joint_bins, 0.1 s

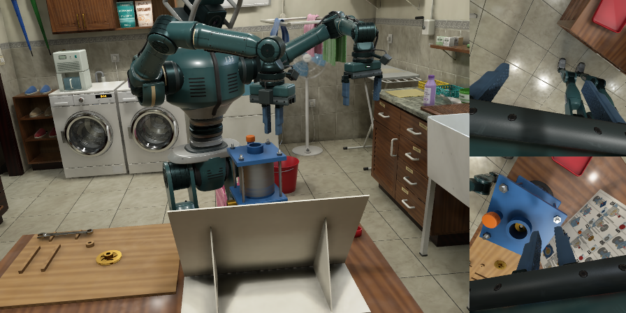R joints 122 -3 -127 60 -42 79 103, 527 12 1161, -2 0 -100, 83 56 -1, 22. L joints -18 116 22 105 114 -85 23, 395 406 1168, 0 0 -100, 0 -100 0, 110. Torso joints 486. Base. Camera 1488 -484 1463, -88 35 -33, 39 92 -6

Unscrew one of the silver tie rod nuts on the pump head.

124 126 128 123 127 128 139 50 128 128 128 128 128 128 128 255 127 128 128 128
